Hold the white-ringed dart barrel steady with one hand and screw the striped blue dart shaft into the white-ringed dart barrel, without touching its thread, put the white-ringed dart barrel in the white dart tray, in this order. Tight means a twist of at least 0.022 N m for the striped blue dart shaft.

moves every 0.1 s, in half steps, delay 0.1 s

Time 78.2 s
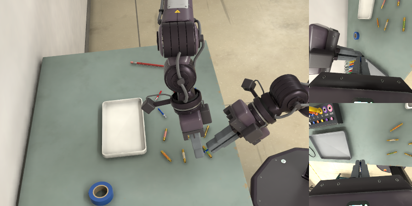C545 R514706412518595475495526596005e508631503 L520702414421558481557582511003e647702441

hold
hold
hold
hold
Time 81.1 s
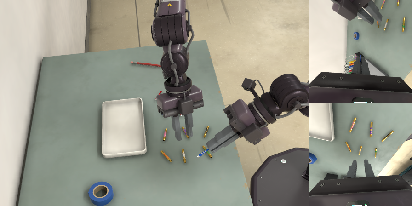C545 R506724442506595469593506536022e508638535 L520702414421558481557581511003e647702441

R502524498502532494500
R502514498502526496500
R502506498502516498500
hold
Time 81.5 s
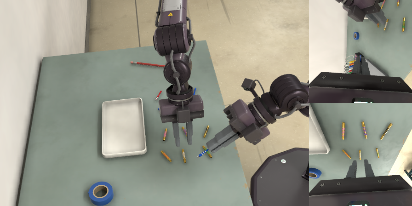C545 R505730442503595469599501512022e508641534 L520702414421558481557581511003e647702441

hold
R502498500500500500500
hold
R504502500
R504508496
R504514494
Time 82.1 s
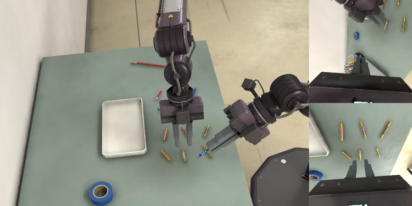C545 R505731441503595470600500510022e508642533 L520702414421558481557581511003e647702441

R502522492
R502528490
R504528490
R504524494
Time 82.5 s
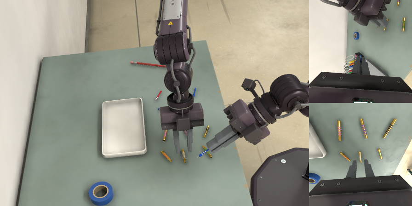C545 R505736439503595470600500510022e508644530 L520702414421558481557581511003e647702441

R502520496
R502514498
R502508500
hold
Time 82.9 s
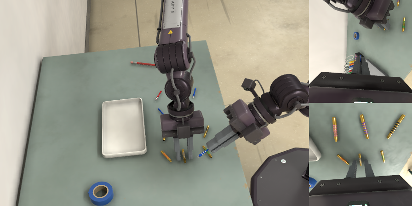C545 R505741438503595470600500510022e508646528 L520702414421558481557581511003e647702441

R504502500
R504502500500500500478
hold
hold
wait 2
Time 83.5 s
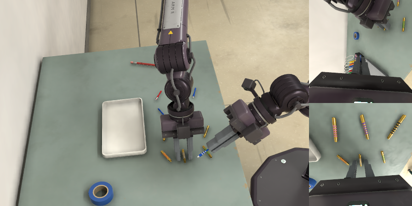C545 R506741438503595470599500510017e508646528 L520702414421558481557581511003e647702441

hold
hold
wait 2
R502498502
R500492500
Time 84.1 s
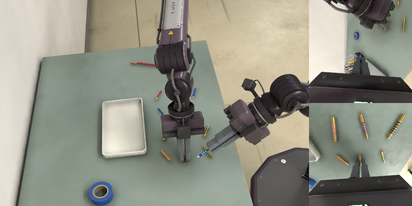C545 R506741438503595470600500510005e508646528 L520702414421558481557582511003e647702441

R500480498
R502470494500504498500
R502466492502512494500
R499468488506522492500
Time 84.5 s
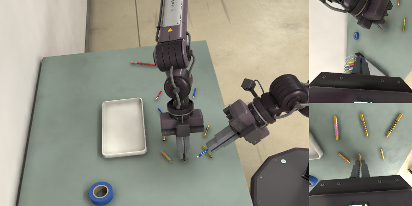C545 R505738437503595470600499509005e508645528 L520702414421558481557581511003e647702441

R497472484507528488500
R497472482507532486500
R497474480509534486500
R499476478509532486500
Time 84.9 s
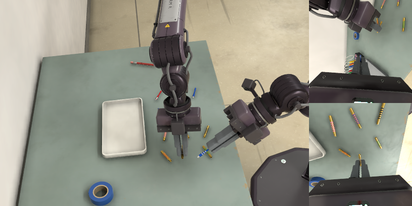C545 R504732434506596473599491488005e507644524 L520702414421558481557581511003e647702441

R497478478507532486500
R497478476507534486500
R497480476509534486500
R497482474507532486500
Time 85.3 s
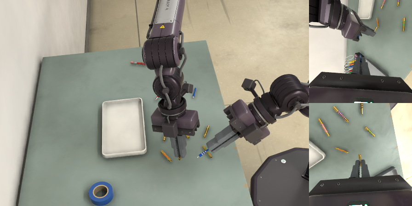C545 R503727430510597477592482465005e507644516 L520702414421558481557581511003e647702441

R497482474507532486500e504490458
R499482474507532486500e502476452
R499482474507532486500e504474454
R499482474509534486500e508476452
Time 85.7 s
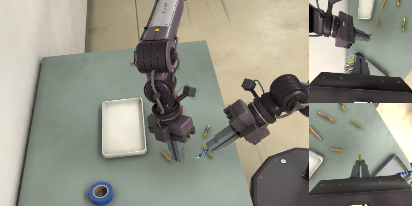C545 R502724424516597480578475442005e508642507 L520702414421558481557581511003e647702441

R501482472509534486500e510476449
R501482472507532486500e512486455
R503482474507532486500e512492455
R507482474507534486500e512490457
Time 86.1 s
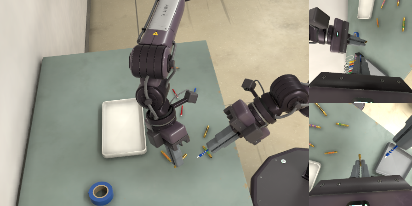C545 R501720417522596481557472423005e510637498 L520703414421558481557581511003e647702441

R511480475507534488500e512492465
R515478479507532486500
R517480487507532486500
R518484495507532486500
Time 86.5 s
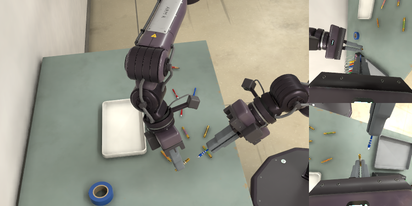C545 R502716411529594481528472408005e512635491 L520702414421558481557582511003e647702441

R514488499505526488500
R510494502504518492500
R508496502502510496500
hold
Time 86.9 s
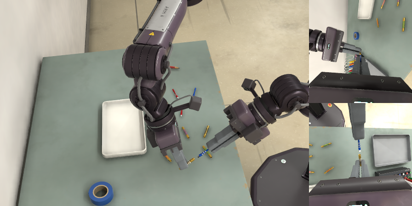C545 R505713410533592479507475403005e512637492 L520702414421558481557581511003e647702441

hold
hold
L500500500500502502500
L500500500502504502500
L500502500
